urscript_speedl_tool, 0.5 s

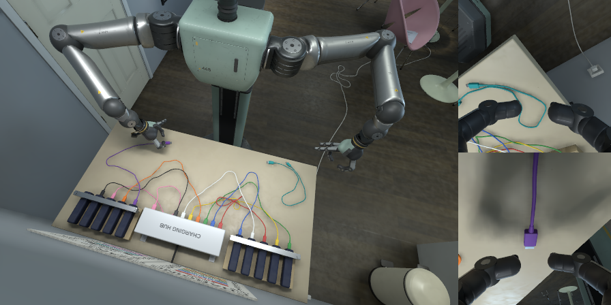R -287 928 552, 40 91 13, -21 -5 98, 25, tips 0 -23 129, 23 103 129, 0 20 131, -23 102 130. L 506 829 387, -19 97 -15, 59 -1 -81, 25, tips 0 22 129, 23 -103 129, 0 -20 131, -23 -100 131. Base. Camera 966, 4 89 46, 100 -5 0

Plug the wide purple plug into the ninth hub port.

speedl(in_tool([0.016, -0.002, 0.037, 0.00, 0.00, 0.04]), a=5) # right
rq_move(204) # right
set_thumb([0.000, 0.000, 0.000]) # right
set_index([0.000, 0.000, 0.000]) # right
set_middle([0.000, 0.000, 0.000]) # right
set_ring([0.000, 0.000, 0.000]) # right
speedl(in_tool([0.000, 0.000, 0.000, 0.00, 0.00, 0.00]), a=5) # left
rq_move(204) # left
set_thumb([0.000, 0.000, 0.000]) # left
set_index([0.000, 0.000, 0.000]) # left
set_middle([0.000, 0.000, 0.000]) # left
set_ring([0.000, 0.000, 0.000]) # left
set_base([0.000, 0.000, 0.000])
